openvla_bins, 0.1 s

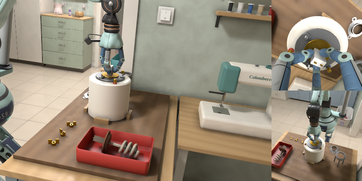R -103 -84 983, -8 93 36, 18 -35 92, 16, tips 0 -16 145, 14 8 145, -15 8 145. Base. Camera 494, 10 -93 -36

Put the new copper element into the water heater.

128 128 128 128 128 128 40 128 126 128 130 129 128 126 129 128 128 128 128
